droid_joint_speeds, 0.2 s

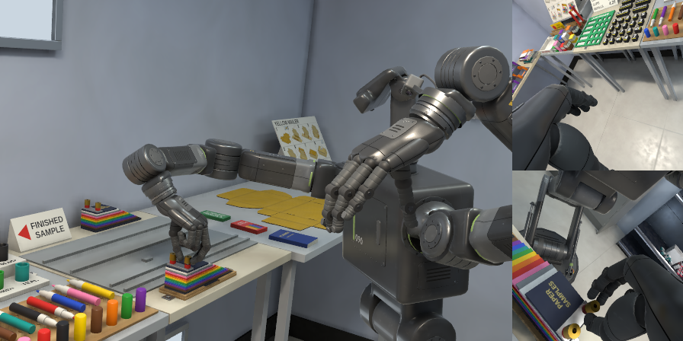R joints 102 25 -90 70 131 -103 -101, 475 -103 94, -1 1 -100, -88 47 1, 16, tips 14 32 124, 24 62 125, 7 63 125, -10 40 66, -22 39 60. L joints 20 112 23 88 110 -88 6, 382 495 353, 0 0 -100, -100 0 0, 96, tips 15 12 123, 21 -106 124, 4 -106 125, -13 -107 122, -28 -104 102. Torso joints 213. Base. Camera 788 1195 556, -32 -93 -19, -95 31 10

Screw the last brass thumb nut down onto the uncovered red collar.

[0.16, -0.41, -0.26, -0.28, -0.13, -0.62, -1.25, 0.91, 0.004, 0.017, -0.001, 0.000, -0.015, 0.000, 0.000, -0.018, 0.000, 0.000, 0.000, 0.000, 0.000, 0.000, 0.000, 0.00, 0.02, 0.01, -0.01, 0.02, -0.01, 0.00, 0.00, 0.000, 0.000, 0.000, 0.000, 0.000, 0.000, 0.000, 0.000, 0.000, 0.000, 0.000, 0.000, 0.000, 0.000, 0.000, -0.007, 0.000, 0.000, 0.00]
